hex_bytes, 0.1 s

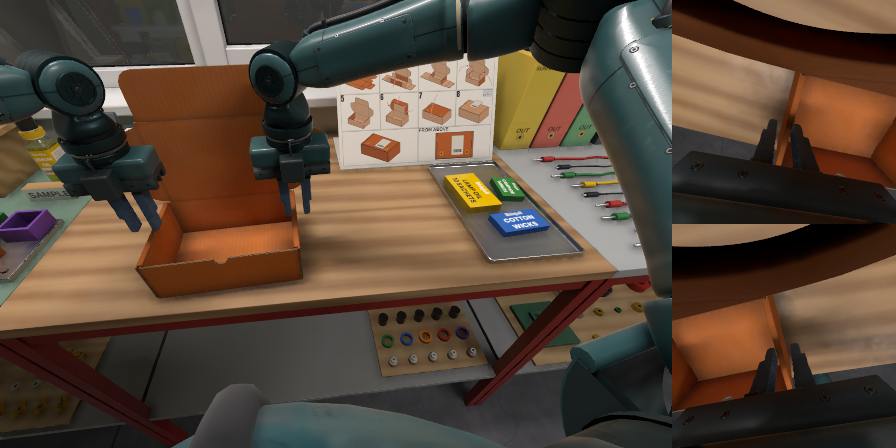R -67 309 382, 0 100 0, 99 0 16, 20. L -309 310 342, -1 100 0, 99 1 17, 20. Base. Camera 1210, 0 68 74, 100 0 0

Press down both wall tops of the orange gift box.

8017FF849800800800D0A8007FC84B800800800D06800800800
